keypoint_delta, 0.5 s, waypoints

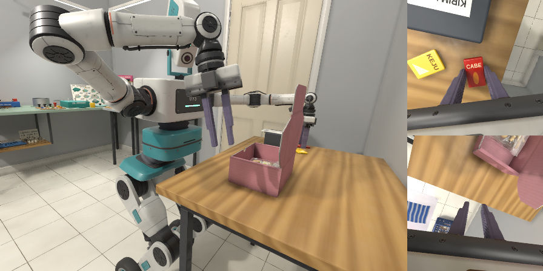R 52 119 448, 21 97 -15, 93 -24 -26, 29. L 569 278 1029, 0 100 0, 25 0 97, 44. Base. Camera 1090, 1 24 97, 100 -5 0

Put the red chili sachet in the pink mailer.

L484419481500501496501500505 B500500500
